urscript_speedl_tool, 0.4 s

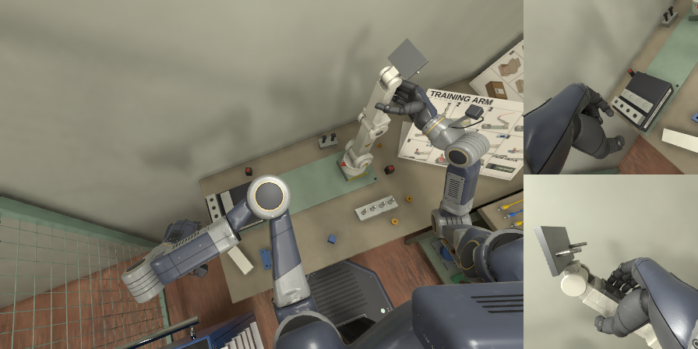R 251 579 464, -96 0 29, 29 -1 96, 55, tips 15 12 124, 21 82 125, 4 82 125, -12 83 121, -28 85 109. L -282 734 123, 0 100 0, -9 0 -100, 21, tips 15 -21 125, 15 -72 126, 6 -44 75, -10 -40 66, -21 -39 60. Base. Camera 1065, -12 91 40, 99 13 0

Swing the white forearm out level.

speedl(in_tool([-0.001, 0.004, -0.001, 0.71, 0.01, 0.02]), a=5) # right
rq_move(108) # right
set_thumb([0.000, 0.000, 0.000]) # right
set_index([0.000, 0.000, 0.000]) # right
set_middle([0.000, 0.000, 0.000]) # right
set_ring([0.000, 0.000, 0.000]) # right
set_little([0.000, 0.000, 0.000]) # right
speedl(in_tool([0.000, 0.000, 0.000, 0.00, 0.00, 0.00]), a=5) # left
rq_move(197) # left
set_thumb([0.000, 0.000, 0.000]) # left
set_index([0.000, 0.000, 0.000]) # left
set_middle([0.000, 0.000, 0.000]) # left
set_ring([0.000, 0.000, 0.000]) # left
set_little([0.000, 0.000, 0.000]) # left
set_base([0.000, 0.000, 0.000])
